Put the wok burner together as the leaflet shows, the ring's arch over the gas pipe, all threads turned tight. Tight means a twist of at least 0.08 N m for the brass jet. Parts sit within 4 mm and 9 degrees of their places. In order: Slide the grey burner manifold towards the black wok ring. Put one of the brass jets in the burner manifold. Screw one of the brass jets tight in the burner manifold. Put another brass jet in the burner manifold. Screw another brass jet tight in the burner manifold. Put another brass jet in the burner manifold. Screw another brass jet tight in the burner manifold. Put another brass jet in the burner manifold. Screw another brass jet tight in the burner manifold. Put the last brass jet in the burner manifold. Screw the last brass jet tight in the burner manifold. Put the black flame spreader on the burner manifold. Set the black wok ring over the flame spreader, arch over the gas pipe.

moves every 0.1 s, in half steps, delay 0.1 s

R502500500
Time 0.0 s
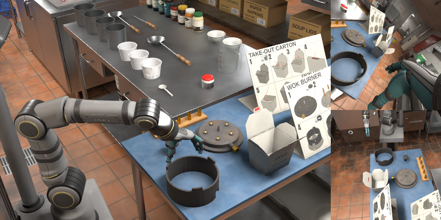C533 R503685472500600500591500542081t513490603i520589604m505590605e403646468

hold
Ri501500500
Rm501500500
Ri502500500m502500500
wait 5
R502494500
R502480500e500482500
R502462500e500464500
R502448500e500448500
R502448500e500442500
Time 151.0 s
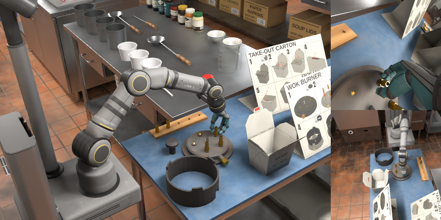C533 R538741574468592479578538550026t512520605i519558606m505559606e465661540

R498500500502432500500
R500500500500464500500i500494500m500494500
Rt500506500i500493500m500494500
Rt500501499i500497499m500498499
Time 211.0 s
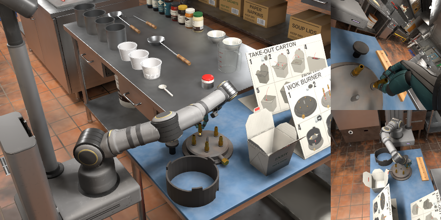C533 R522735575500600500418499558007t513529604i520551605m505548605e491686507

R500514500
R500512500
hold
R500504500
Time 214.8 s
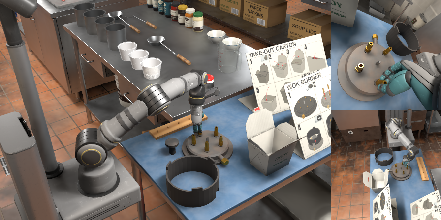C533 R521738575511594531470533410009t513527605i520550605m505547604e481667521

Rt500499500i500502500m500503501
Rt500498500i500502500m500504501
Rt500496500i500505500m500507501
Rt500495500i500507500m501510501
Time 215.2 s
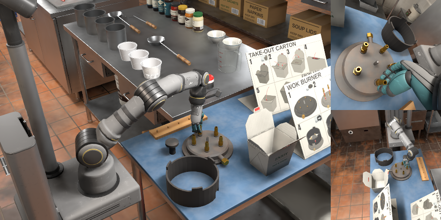C533 R521738575514594531462534414012t512526605i520552605m504549605e479665523

Ri500507500m501511501
Ri500502500m502512501
R502502498500486502500m501511502
R503502497500460502500m501508502e512508481
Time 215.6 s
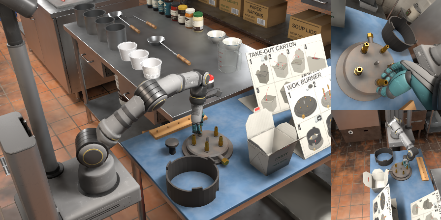C533 R522738576515594531461534414022t512521605i520559605m505553603e479665523

R503500497502424502500m500499501e523516462
R507500496502386502500m500496500
R508498498502358502500m499495500
R508498500502342500500
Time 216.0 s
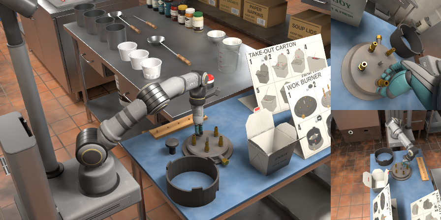C533 R522738575507594534481534408026t512521605i520558605m506561606e481666519

R507498503500336500500
R505498503500334500500
R503498505500334500500
R503498505500334500500
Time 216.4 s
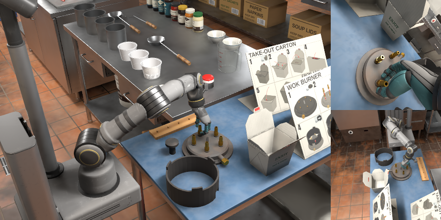C533 R522738575476594526561535429025t512521605i520558605m505557605e481665512

R501500506500332502500
R501500506500332502500
R501498506500332502500
R499498504502334500500
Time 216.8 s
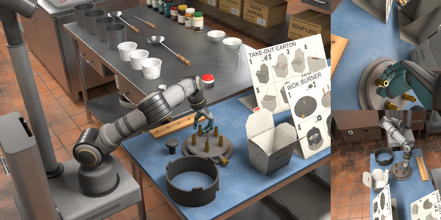C533 R522738576464593502593536492024t512521605i520558605m505557605e482666504

R497498505502334500500
R497500503502332500500
R496500501500332500500
R496500501500332500500e522552510
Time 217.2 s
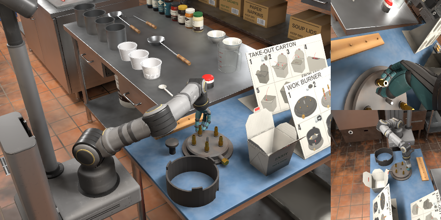C533 R522738576478593471558536573025t512521605i520558605m505557605e486674498

R494500499498332500500e516534527
R494500499500332500500e510518539
R493500497500332500500e508512545
R493500497500332500500e504508548
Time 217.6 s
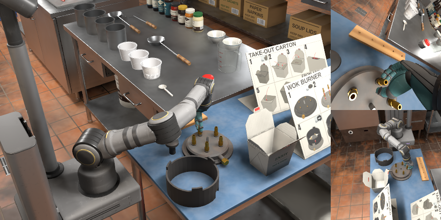C533 R522738575509593464481537591025t512521605i520558605m505557605e489681500

R495500497500332500500
R497500495500332500500e500504549
R497498495500342500500
R499498494500362500500
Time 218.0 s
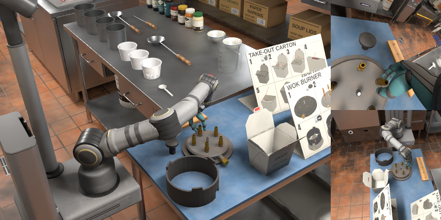C533 R522738575531593480423537552025t512521605i520558605m505557605e490682507

R499498494500394500500t501506500i500495500m500495500
R501500496500432498500e497492515
R500500498t501506500i500495500m500494500
Rt500506500i500495500m500499500
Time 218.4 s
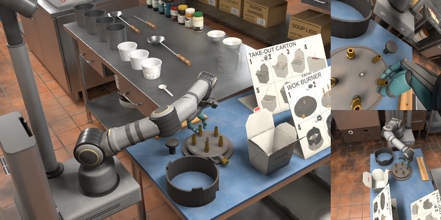C533 R522738575537593505408537489020t512523605i520556605m505555606e490682511

R502498500500496500500t500506500i500499500
Rt500503499i500499499m500498499
R502500500t500505498i499497499m500495498
Rt501508497i499494498m500493497
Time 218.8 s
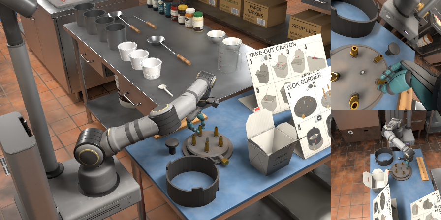C533 R522738575537593509410538480013t513528605i520553606m505554606e489681512

Rt501509497i499493498m500492497
R502500500500512500500t500507498i499495499m500494498
R500498502498538500500
R500498502498574500500t501508498m500493498
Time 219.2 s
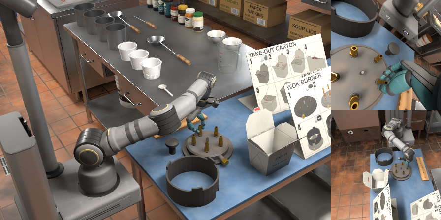C533 R522738575536593508409537482012t513529605i520552605m505554606e489681512

R501498506498612500500t501509497m500492497
R503498505500640500500t501510497i499495499
R506498507500658500500i499495498
R507498505500666500500
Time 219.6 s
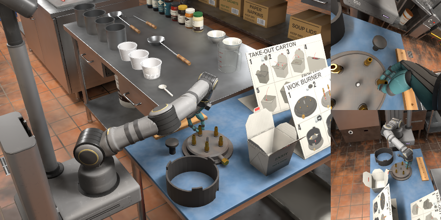C533 R522738575535593487413537532012t513529605i520551606m505554606e489680510

R507498505500668500500e478450466
R509498502502668500500
R509498502502668500500
R510498500502668500500
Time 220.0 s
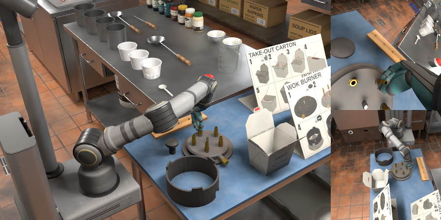C533 R522738575512593465469537587011t513529605i520551605m505554606e487674505

R510498498502668500500
R509498496502668500500
R507498494502668498500e457442519
R507498492502668498500e471462518
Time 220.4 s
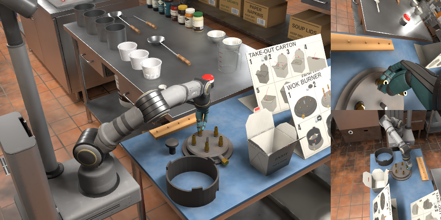C533 R522738575481593469548537580011t513529605i520551605m505553606e481663505

R507498492502668498500e486482513
R504498491502668498500e497496517
R502498491500668498500e505506522
R502500491500668498500e512518526
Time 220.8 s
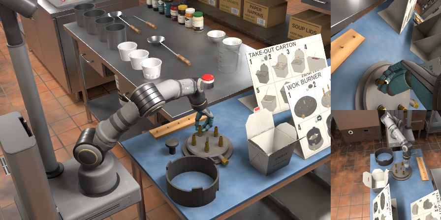C533 R522738575464593495592536514011t513529605i520551605m505553606e477659507

R500498492500670498500e520528528
R498498492500670498500e521532532
R497498495498668498500t502511497i500497500e524538534
R495500495498668500500
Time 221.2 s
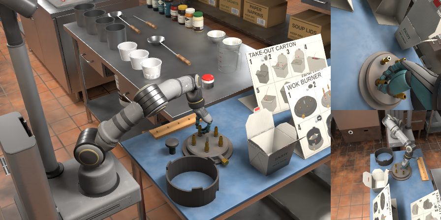C533 R522738575474594524569535437011t512528605i520550605m505553606e479662511

R495500497498668500500
R495500497498656500500
R496500499498632500500
R496500499498602500500t502508497i499499499m500495498e486496540
